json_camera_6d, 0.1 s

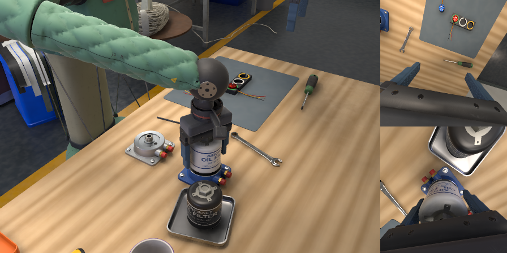R 36 70 833, 0 79 61, -87 30 -39, 91. L 287 -290 932, 1 79 61, 46 -54 70, 110. Camera 624, -1 -80 -61
{"right": {"position": [0.036, 0.070, 0.833], "rotation": [0.494, 0.528, -0.691, -0.870, 0.300, -0.392], "gripper": 0.091}, "left": {"position": [0.287, -0.290, 0.932], "rotation": [-0.886, -0.278, 0.372, 0.464, -0.541, 0.702], "gripper": 0.110}}

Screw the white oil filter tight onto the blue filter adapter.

{"right": {"position": [0.036, 0.070, 0.833], "rotation": [0.772, 0.383, -0.507, -0.635, 0.471, -0.613], "gripper": 0.051}, "left": {"position": [0.287, -0.290, 0.932], "rotation": [-0.886, -0.278, 0.371, 0.464, -0.541, 0.701], "gripper": 0.110}}
